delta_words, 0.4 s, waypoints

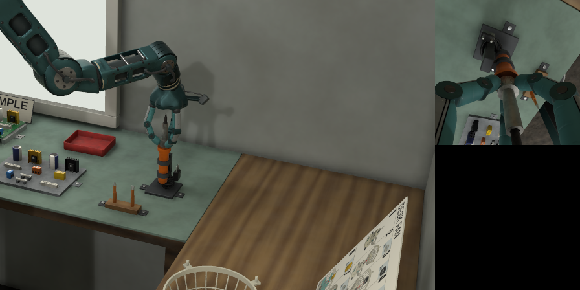R -77 819 1724, -5 99 -11, -41 -12 -90, 20, tips 0 -18 152, 16 9 152, -15 9 152. Camera 976, 3 43 90, 100 -8 0

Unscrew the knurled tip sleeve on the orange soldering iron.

R near 1 ccw 49 close 15t500513494i482489490m515491492
